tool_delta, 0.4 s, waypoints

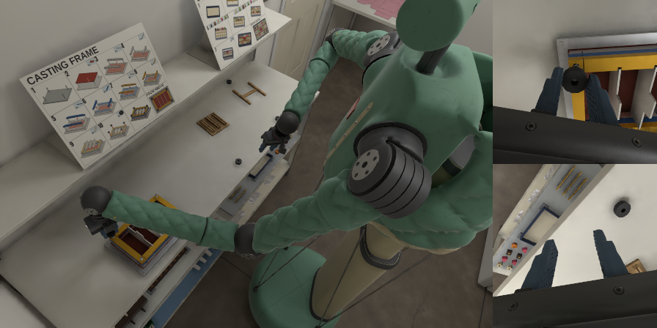R 217 1094 975, -24 96 16, -91 -17 -38, 45. L -351 1106 540, 0 100 0, 78 0 63, 29. Base. Camera 2027, 9 78 62, 99 -12 0

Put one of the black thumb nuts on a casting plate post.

R500500500 L499500501500500500490 B500500500
